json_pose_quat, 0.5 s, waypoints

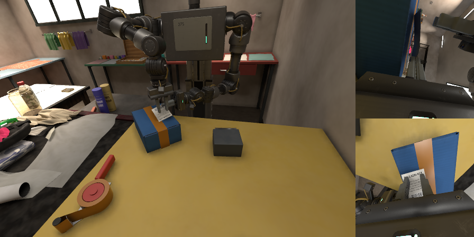R 510 -89 968, 0 1 -100, 63 -77 0, 28. L 413 -123 933, 63 -77 -4, 3 -3 100, 0. Base. Camera 1167 187 1366, -80 -25 -54, -25 97 -8
{"right": {"position": [0.510, -0.089, 0.968], "rotation": [0.002, -0.941, -0.337, -0.003], "gripper": 0.028}, "left": {"position": [0.413, -0.123, 0.933], "rotation": [0.653, 0.679, 0.245, 0.231], "gripper": 0.000}, "base": [0.000, 0.000, 0.000]}

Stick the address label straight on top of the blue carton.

{"right": {"position": [0.501, -0.092, 0.952]}, "left": {"position": [0.410, -0.125, 0.925], "rotation": [0.644, 0.687, 0.247, 0.229]}}
